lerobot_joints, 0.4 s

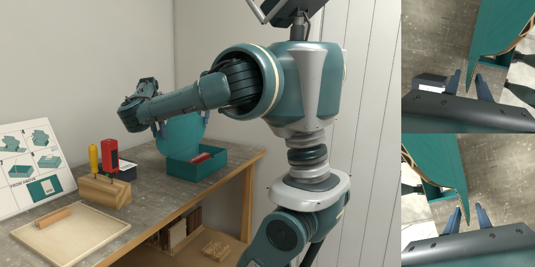R joints 75 30 -68 56 86 -91 -76, 592 -220 184, -6 25 -97, 99 16 -2, 34. L joints 68 23 -65 77 75 -90 -33, 544 80 182, 2 -24 -97, -99 -16 1, 34. Torso joints 441. Base. Camera -367 804 507, 66 -70 -27, -73 -69 0
{"right_j1.pos": 75.0, "right_j2.pos": 30.2, "right_j3.pos": -68.4, "right_j4.pos": 55.8, "right_j5.pos": 85.8, "right_j6.pos": -91.5, "right_j7.pos": -75.9, "right_grip.pos": 31, "left_j1.pos": 68.5, "left_j2.pos": 23.4, "left_j3.pos": -64.7, "left_j4.pos": 77.3, "left_j5.pos": 75.1, "left_j6.pos": -89.5, "left_j7.pos": -32.8, "left_grip.pos": 31, "t1.pos": 440.6, "forward.pos": 0.0, "left.pos": 0.0, "turn_left.pos": 0.0}

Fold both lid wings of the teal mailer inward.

{"right_j1.pos": 74.9, "right_j2.pos": 30.2, "right_j3.pos": -68.3, "right_j4.pos": 55.9, "right_j5.pos": 85.8, "right_j6.pos": -91.4, "right_j7.pos": -75.4, "right_grip.pos": 0, "left_j1.pos": 68.5, "left_j2.pos": 23.4, "left_j3.pos": -64.7, "left_j4.pos": 77.3, "left_j5.pos": 75.2, "left_j6.pos": -89.5, "left_j7.pos": -32.9, "left_grip.pos": 0, "t1.pos": 440.6, "forward.pos": 0.1, "left.pos": 0.0, "turn_left.pos": 0.0}
